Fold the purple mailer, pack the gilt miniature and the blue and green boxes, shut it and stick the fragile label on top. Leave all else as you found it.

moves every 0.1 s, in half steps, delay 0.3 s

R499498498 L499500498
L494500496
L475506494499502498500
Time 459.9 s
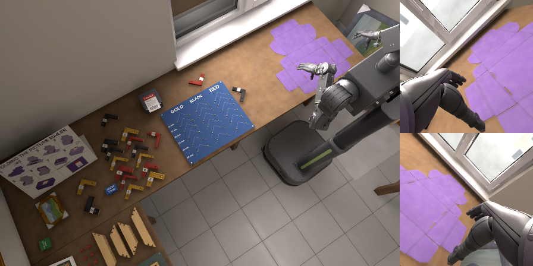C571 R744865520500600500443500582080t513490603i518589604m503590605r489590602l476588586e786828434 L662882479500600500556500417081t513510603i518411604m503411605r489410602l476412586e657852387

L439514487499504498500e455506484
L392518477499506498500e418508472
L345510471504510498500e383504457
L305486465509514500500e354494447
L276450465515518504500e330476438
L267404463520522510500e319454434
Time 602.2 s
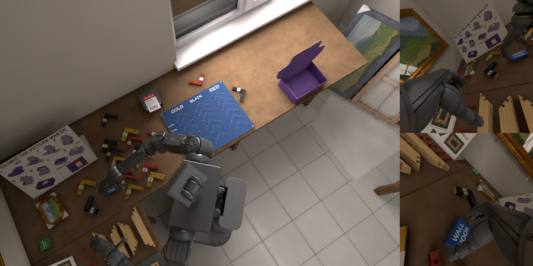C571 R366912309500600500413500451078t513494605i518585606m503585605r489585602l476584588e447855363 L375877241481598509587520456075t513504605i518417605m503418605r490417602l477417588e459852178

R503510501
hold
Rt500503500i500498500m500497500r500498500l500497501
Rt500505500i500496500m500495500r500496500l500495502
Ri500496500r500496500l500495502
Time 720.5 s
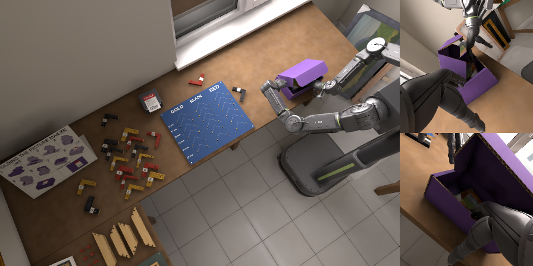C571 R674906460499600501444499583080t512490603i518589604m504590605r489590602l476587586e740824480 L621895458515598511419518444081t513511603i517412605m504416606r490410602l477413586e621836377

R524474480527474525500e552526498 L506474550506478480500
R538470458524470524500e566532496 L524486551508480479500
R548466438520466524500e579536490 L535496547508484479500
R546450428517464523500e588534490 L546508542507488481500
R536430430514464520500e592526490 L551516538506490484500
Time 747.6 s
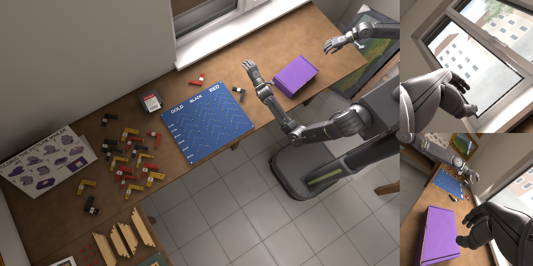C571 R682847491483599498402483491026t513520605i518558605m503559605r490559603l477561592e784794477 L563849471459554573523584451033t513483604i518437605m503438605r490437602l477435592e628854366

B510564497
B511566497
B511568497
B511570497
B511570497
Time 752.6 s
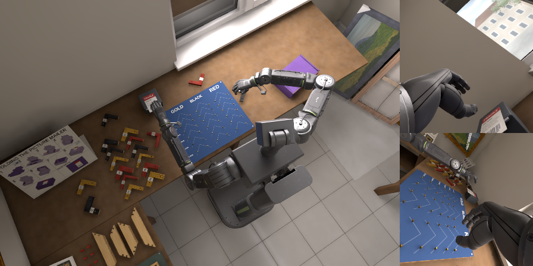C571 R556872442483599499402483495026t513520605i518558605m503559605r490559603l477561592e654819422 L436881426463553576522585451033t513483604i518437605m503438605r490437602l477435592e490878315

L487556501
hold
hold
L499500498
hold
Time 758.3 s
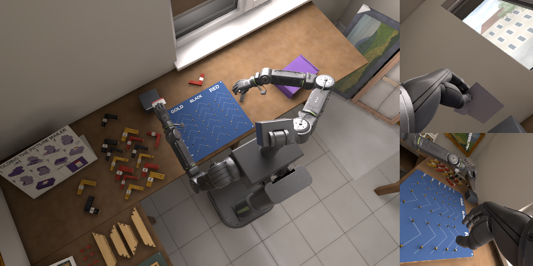C571 R555872442483599499402483495026t513520605i518558605m503559605r490559603l477561592e654819422 L443869420461545580520589459000t513461603i518454605m504454605r490456601l477456592e497881312

L638498442508498503500
L638498442508498503500t502475485i498519490
L630500444508498503500
L593500459t503474484i499520490m499510495r500501500
L553500477505500502500t503473483i498520489m499511494
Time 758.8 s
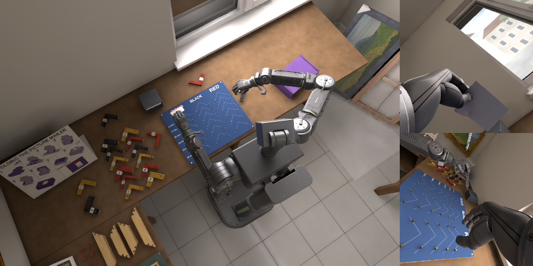C571 R556872442483599499402483495026t513520605i518558605m503559605r490559603l477561592e654819422 L470869408457541581519591464000t514461603i517454605m505454605r490458600l477457592e524884300

hold
Lt503472482i498521489r500501500
Lt503471481i498522488
hold
Lt504470480i498523487m502512493r500502499
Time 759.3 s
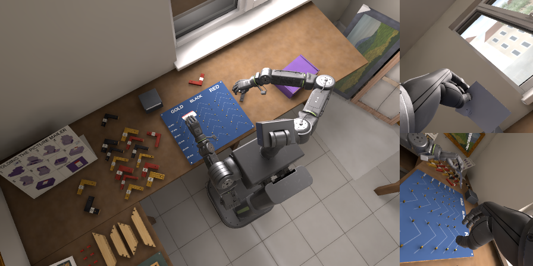C571 R556872442483599499402483495026t513520605i518558605m503559605r490559603l477561592e654819422 L485868401455538581518593467000t514460602i518454605m502454605r490459600l477457592e535880289

Lt504469479i499524486
L501500497
Lt504469478i498525485m502513492
hold
hold
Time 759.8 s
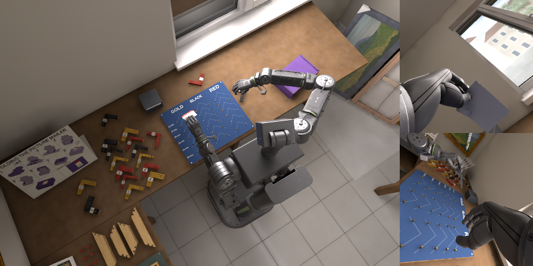C571 R556872442483599499402483495026t513520605i518558605m503559605r490559603l477561592e654819422 L485868402456537582517593467000t514460602i517454605m503454605r490461600l477457592e535880289

B500499500
B499495501
B498489502
B497484503
Lt503469479r500501500 B497479503
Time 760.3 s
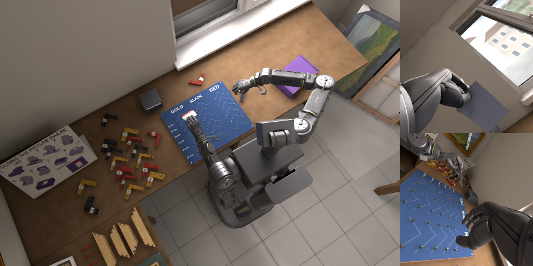C571 R556872442483599499402483495026t513520605i518558605m503559605r490559603l477561592e654819422 L485869402456537582517593467000t513460602i517453605m501455604r490461600l477457592e535880289

B496473504
B495468505
B494463506
B494458507
B493454508
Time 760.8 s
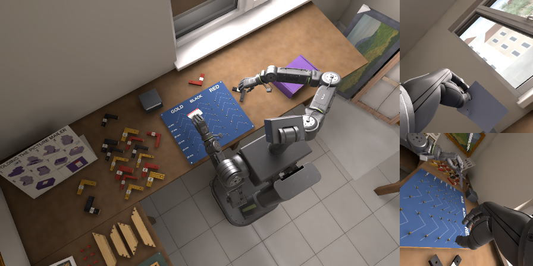C571 R565872445483599499402483494026t513520605i518558605m503559605r490559603l477561592e663819426 L495869404455537581518593467000t513460602i517454605m501455604r490462600l477457592e544880292

Lt502470479i498526484m504514491r500501500 B492451508
B492447509
B492443510
B491441510
B490439510
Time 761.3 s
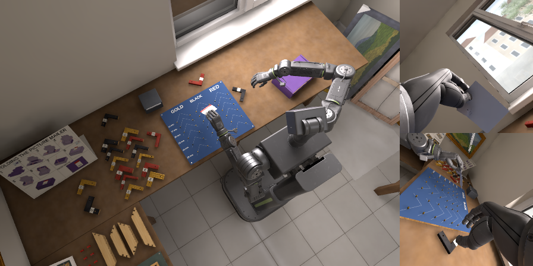C571 R585872454483599498402483491026t513520605i518558605m503559605r490559603l477561592e682819437 L516869411452537580519593468000t513460602i518454605m502455604r490462600l477457592e568880299

B490436510
B490434511
B490434511
Lt501470480m502514492r501501500 B490433511
B490433511
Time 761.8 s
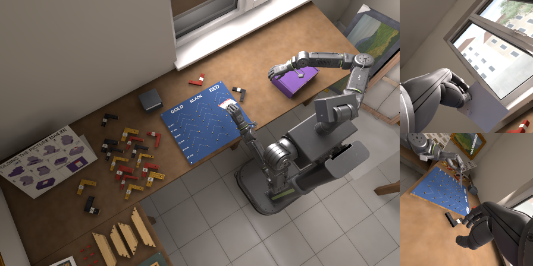C571 R612872466483599498402483487026t513520605i518558605m503559605r490559603l477561592e709819452 L545868420449537578520593469000t513460602i518454605m502455605r490462600l477457592e600880310

B490433511
B490434511
B490436511
B490437510
B491439510
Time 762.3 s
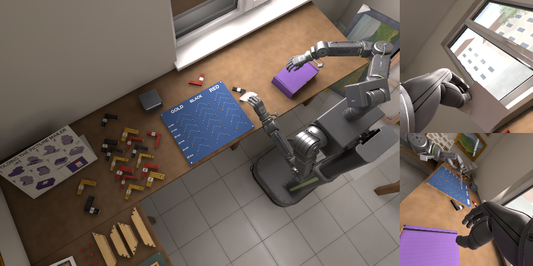C571 R640872480483599497403483483026t513520605i518558605m503559605r490559603l477561592e738819471 L575868432446537575521593469000t513460602i518454605m503454605r491463600l477457592e635880325

B491442510
B492445509
B492448508
B493452508
B493456508
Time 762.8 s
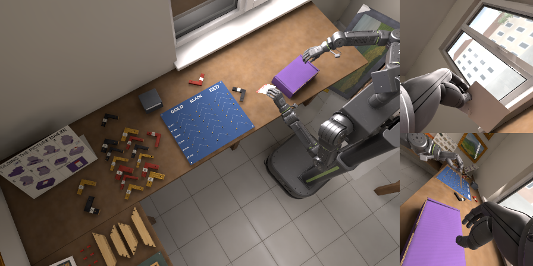C571 R666873495484599496404483479026t513520605i518558605m503559605r490559603l477561592e764819490 L603869444443537573522593470000t513460602i518454605m503454605r491463600l477457592e667880339

B494461507
B495466506
B495470505
B496475504
B497481503
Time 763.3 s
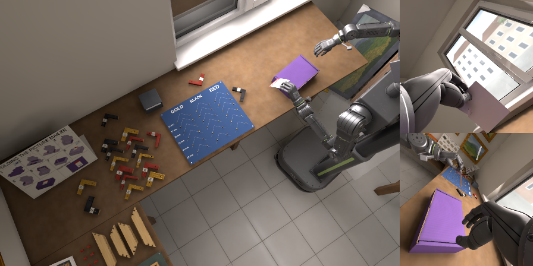C571 R684872506484599496404483476026t513520605i518558605m503559605r490559603l477561592e783819504 L623868453441537572523593471000t513460602i518454605m503454605r491463600l477457592e691880351

B498486502
Lt501471481i498527483m501515491 B498491501
hold
hold
hold
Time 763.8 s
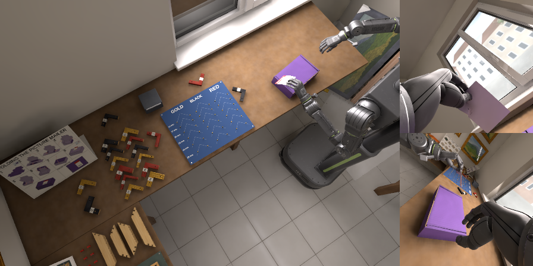C571 R692872511484599496405483475026t513520605i518558605m503559605r490559603l477561592e792819512 L631868458440537571524593471000t513460602i518454605m503454605r491463600l477457592e702880357

hold
hold
hold
hold
hold
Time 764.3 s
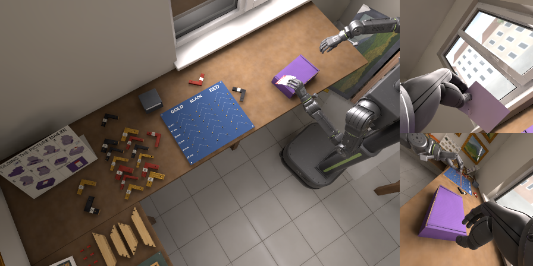C571 R692872511484599496405483475026t513520605i518558605m503559605r490559603l477561592e793819512 L632869458440537571524593471000t513460602i518454605m504455605r491463600l477457592e703880357

hold
Le490502493
Le479502488
Le467502480
Le452502474
Le433502465
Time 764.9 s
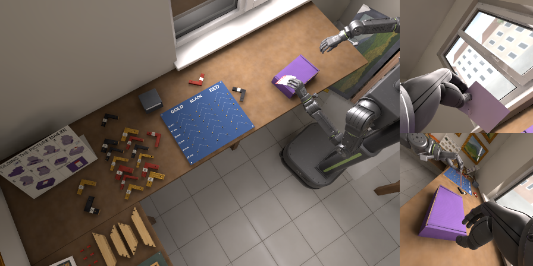C571 R693872511484599496405483475026t513520605i518558605m503559605r490559603l477561592e793819512 L632869458440537571524593471000t513460602i518454605m504455605r491463600l477457592e703880357

L501500497e409498456
Le380492452
L499500498e357482454
Le343470461
Le336458475
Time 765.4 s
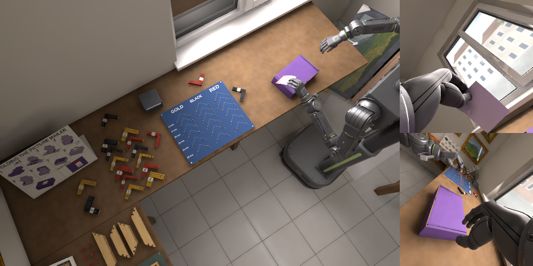C571 R693872511484599496405483475026t513520605i518558605m503559605r490559603l477561592e793819512 L632868458440537571523593472000t513460602i518454605m504455605r491463600l477457592e692881351

Le338450489
R485504500500498500500 L517504512497500499500e386466516
R462512504501492497500 L545506534496500497500e454500544
R442520509502488495500 L570508560493500494500e514530568
R432526510502486495500 L583510578493500494500e545544583
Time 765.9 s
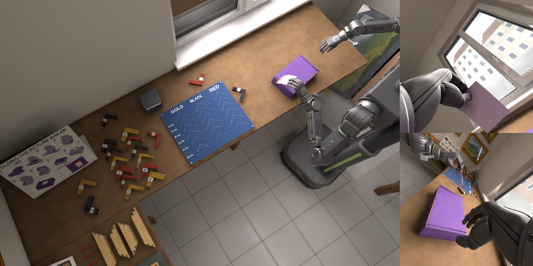C571 R692872511484599496405483475026t513520605i518558605m503559605r490559603l477561592e793819512 L632868458440537571524593472000t513460602i518454605m504455605r491463600l477457592e661875344

R428526511503486496500 L581510588493502494500
R425526511503486496500 L574514593493502494500
R425526509503486496500 L564516600492502493500
R425526509505486496500 L557520604494502492500e538518610
R439520506503490496500 L544516585495502494500e523508591
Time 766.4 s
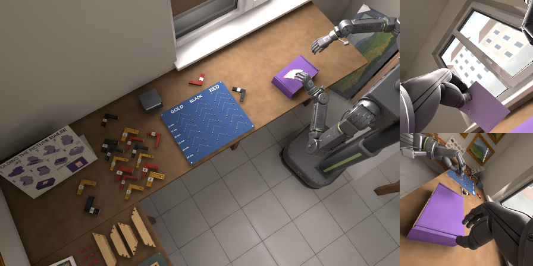C571 R680877514487599495407486467026t513520605i518558605m503559605r490559603l477561592e781823515 L645871471441542569527591468000t513460602i518454605m504455605r491463600l477457592e661879357

R462512504 L526510552
R484504499502498499500
hold
L502498499t502471481i498527482m500515490
R499498498
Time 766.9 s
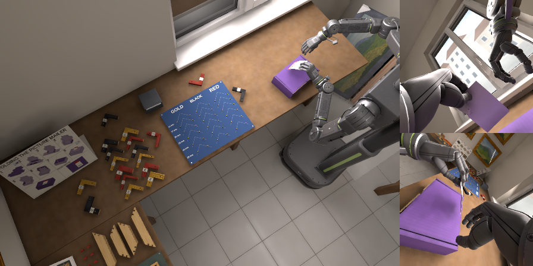C571 R668882516490599495409489460026t513520605i518558605m503559605r490559603l477561592e765827516 L655874488443547567530588464000t513460602i518454605m504455605r491463600l477457592e668883376

R496500495 L499502498
R483502482501498497500 L500514496
R469506466502498495500 L500524491500498500500
R456508454504498494500 L501532488
R452510450506498493500 L503534488
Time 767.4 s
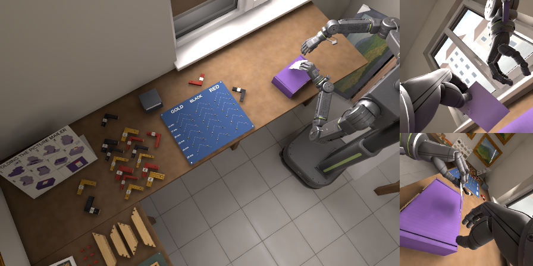C571 R668882515490599496409489460026t513520605i518558605m503559605r490559603l477561592e764827516 L655875489443547568530588464000t514460603i518454605m504455605r491463600l477457592e668883377

R449510449506496493500 L507534486
R449510449506496493500e434496491 L510534484
R449510449504496494500e433494489 L516534482
R449510449504498494500 L517534479
R451510448504498494500 L520534477
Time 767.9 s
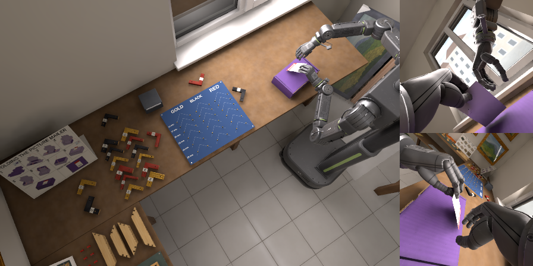C571 R659884507495600498410495458026t513520605i518558605m503559605r490559603l477561592e755828515 L656881487443547567530588464000t514460603i518454605m504455605r491463600l477457592e669883375

R455516450504498494500 L518532478
R471536463 L512522483
R489554476 L507512490
R500558487
R504548494
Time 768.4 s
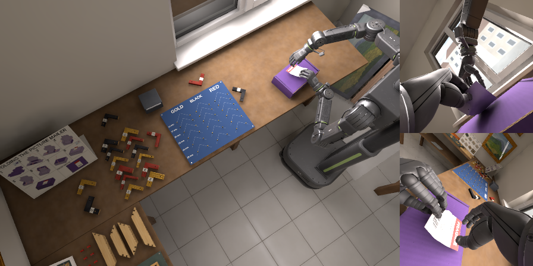C571 R649887497500600500410500456026t513520605i518558605m503559605r490559603l477561592e742827512 L659888483443547567530588464000t514460603i518454605m504455605r491463600l477457592e670883372

R503538496
R501528497
R501518497
hold
Rt499501500
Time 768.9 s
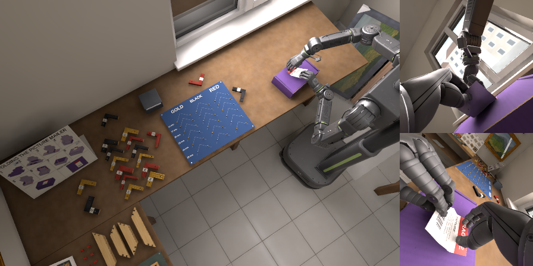C571 R648897495501600500410501456026t513520605i518558605m503559605r490559603l477561592e739832510 L660889482443547567530588464000t514460603i518454605m504455605r491463600l477457592e671883371

hold
Rt498501500i500501500
Rm500501501 Li498525485m500515491
Lt500485493i499513494m500508496
Lt500501500i501500500m501500500
Li500499500m500499500r500499500l500499500
Rt497501500 Lt500501500i499499500m500498500r500498500l500498500
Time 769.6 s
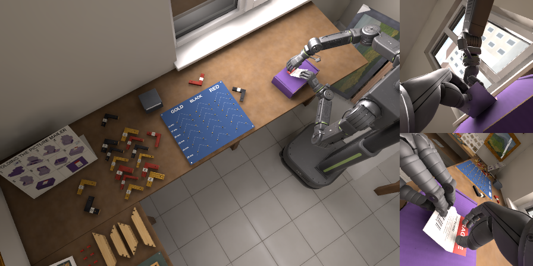C571 R648897495500600501410501456026t514520604i518558605m503558605r490559603l477561592e739833509 L660889482443547567530588464000t513461603i518454605m504454605r491463600l477457592e671883372

Rm500502501 Lt499502500i499498500r500497500l500497500
Lt499503500i500497500m500497500r500496500l500496500
Rt497502500 Lt499511501i500493500m500494500r500489501l500490500
Lt498513501i500495500m499495500r499488502
Lt498513501r499490502
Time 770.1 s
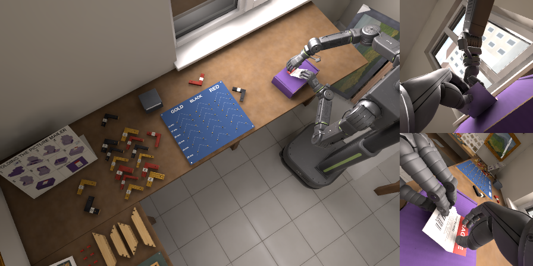C571 R648897495500600501410501456026t513520605i517558605m503558605r490559603l477561592e739833509 L660889482443547567530588464000t514464603i518452605m504452605r491461600l477454592e671883372

Ri500501501 Lt498510500r499494501l500497500
Rt496501500
Lt498503500
Ri501502500
Lt497499501
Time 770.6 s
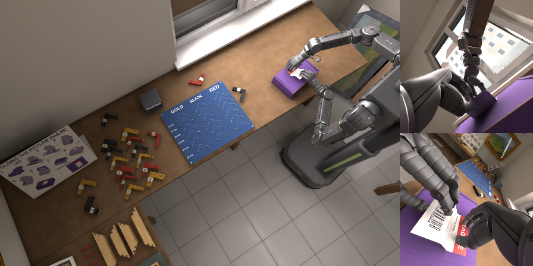C571 R648897495500600501410501456026t513520605i517558605m503558605r490559603l477561592e739833509 L660889482443547567530588464020t514479604i518446605m504446605r490447602l477445592e671883372

L502500495t497498500
L508502489t499496500
Rt496502499 L513504485t501496500
Rm501502501 L516506482t502496500
R505506496 L516506482
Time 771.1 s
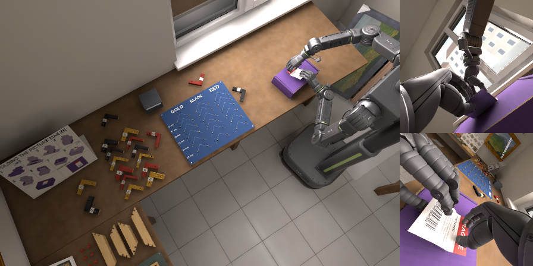C571 R648897495500600501410501456026t513520605i518559605m503558605r490559603l477561592e739833509 L660889482443547567530588464021t511479604i518446605m504446605r490446602l477444592e671883372

R510494489 L515506480
R520492477i499500501 L517506479
R529494467t502499501m500502502e518486511 L518506478
R529502467t503499501i499499500 L519502474
R520512477i500499499m499499499 L517500466
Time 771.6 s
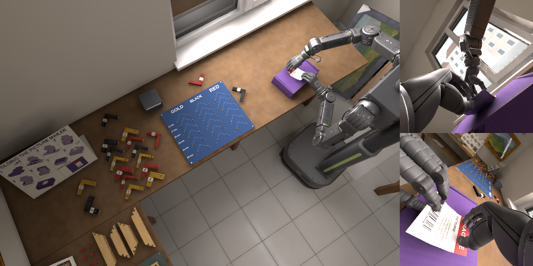C571 R649897494500600501410501456025t509521604i518560605m504559605r490559603l477561592e739833509 L663890478443547567531588464016t513475604i518446605m504446605r490446602l477444592e672883369

R510510489 L515498456e493496466
R507498492m500498499 L510494447
R513492485t501499500 L505492440
R523488474 L501488436t500501500i500499500m500499500r500498500l500499500
R527492468 L488482433t500507500i500494500m500493500r500493500l500493500
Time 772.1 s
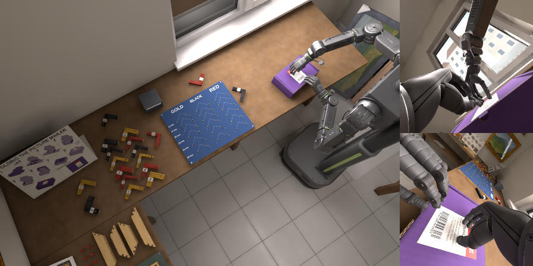C571 R653897490500600501410500456025t511521605i517558605m503559605r490559603l477561592e742832511 L666891472443547567530588464016t513475604i518446605m504446605r490446602l477444592e673883364

R524502471 L474476430500500500500t500512500i500488500m500488500r500489501l500488500
R517510479 L458472434t500516500i500484500m500484500r500487501l500484500
R508516489 L446470437t500517500i500483500m500483500r500485501l500484499
R504510494 L439468440499500498500t500518500i500483500m500483500r500483500l500486496
R505496496m500501500 L437468441t500518499i499486500m500483500r500480499l499487494e443456445
